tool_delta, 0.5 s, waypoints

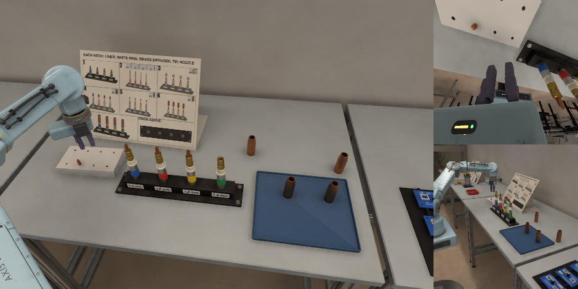R -380 575 606, 0 100 0, 91 0 41, 17. Base. Camera 717, -2 70 71, 100 3 0

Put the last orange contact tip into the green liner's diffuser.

R547447563500500501500 B500500500
